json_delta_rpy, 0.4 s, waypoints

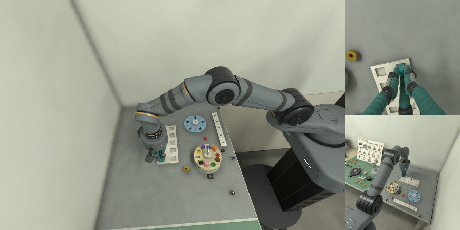R 694 -18 34, 0 -1 -100, 86 51 0, 11. Base. Camera 597 338 711, 3 -67 -74, -100 5 -9

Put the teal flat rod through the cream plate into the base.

{"arm": {"position": {"x": -0.7, "y": -0.4, "z": 11.7}, "rotation": {"roll": 0.0, "pitch": 0.0, "yaw": 1.0}, "grip": 0.05}, "base": {"forward": 0.0, "left": 0.1, "turn_left": 0.0}}
